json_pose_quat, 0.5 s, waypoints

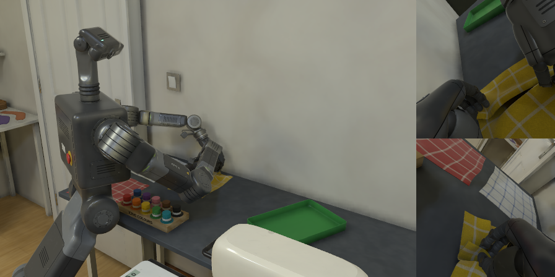R 426 126 16, 0 1 -100, -30 95 1, 0, tips 20 48 119, 23 61 126, 4 55 125, -12 51 122, -27 53 109. L 567 202 42, 0 0 -100, -45 89 1, 52, tips 15 -12 125, 21 -79 125, 4 -80 125, -12 -81 122, -27 -83 109. Base. Camera -316 -1299 831, 47 81 -35, 86 -50 0
{"right": {"position": [0.426, 0.126, 0.016], "rotation": [0.002, -0.153, 0.988, 0.005], "gripper": 0.000, "thumb": [0.020, 0.048, 0.119], "index": [0.023, 0.061, 0.126], "middle": [0.004, 0.055, 0.125], "ring": [-0.012, 0.051, 0.122], "little": [-0.027, 0.053, 0.109]}, "left": {"position": [0.567, 0.202, 0.042], "rotation": [0.002, 0.229, -0.973, -0.002], "gripper": 0.052, "thumb": [0.015, -0.012, 0.125], "index": [0.021, -0.079, 0.125], "middle": [0.004, -0.080, 0.125], "ring": [-0.012, -0.081, 0.122], "little": [-0.027, -0.083, 0.109]}, "base": [0.000, 0.000, 0.000]}

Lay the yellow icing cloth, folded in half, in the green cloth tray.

{"right": {"position": [0.425, 0.125, 0.013], "rotation": [0.001, -0.153, 0.988, 0.003], "thumb": [0.019, 0.067, 0.109], "index": [0.020, 0.039, 0.117], "middle": [0.005, 0.045, 0.120], "ring": [-0.012, 0.051, 0.121]}, "left": {"position": [0.567, 0.204, 0.018], "thumb": [0.015, -0.013, 0.125], "index": [0.021, -0.080, 0.125], "middle": [0.004, -0.081, 0.125], "little": [-0.027, -0.084, 0.109]}}
